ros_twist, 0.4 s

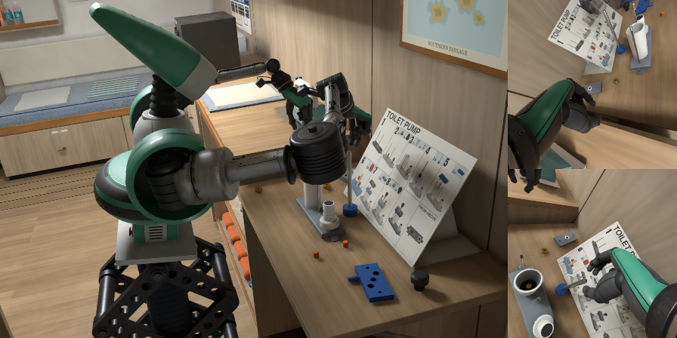R 538 49 1025, 0 0 -100, 80 60 0, 30, tips 15 24 124, 24 70 125, 7 70 125, -10 40 66, -21 39 59. L 493 379 974, -1 -1 -100, -64 77 0, 11, tips 15 -28 124, 15 -66 126, 6 -44 74, -10 -40 66, -22 -39 60. Base. Camera 65 -1104 1550, 15 89 -42, 97 -21 -10

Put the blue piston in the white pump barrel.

right_twist: {linear: {x: 0.000, y: -0.002, z: -0.043}, angular: {x: 0.00, y: 0.00, z: 0.02}}
right_gripper: {position: 0.021}
right_thumb: {thumb_x: 0.000, thumb_y: 0.011, thumb_z: 0.000}
right_index: {index_x: 0.000, index_y: -0.010, index_z: 0.000}
right_middle: {middle_x: 0.000, middle_y: -0.011, middle_z: 0.000}
right_ring: {ring_x: 0.000, ring_y: 0.000, ring_z: 0.000}
right_little: {little_x: 0.000, little_y: 0.000, little_z: 0.000}
left_twist: {linear: {x: 0.000, y: 0.000, z: 0.000}, angular: {x: 0.00, y: 0.00, z: 0.00}}
left_gripper: {position: 0.012}
left_thumb: {thumb_x: 0.000, thumb_y: 0.000, thumb_z: 0.000}
left_index: {index_x: 0.000, index_y: 0.000, index_z: 0.000}
left_middle: {middle_x: 0.000, middle_y: 0.000, middle_z: 0.000}
left_ring: {ring_x: 0.000, ring_y: 0.000, ring_z: 0.000}
left_little: {little_x: 0.000, little_y: 0.000, little_z: 0.000}
cmd_vel: {linear: {x: 0.000, y: 0.000}, angular: {z: 0.000}}
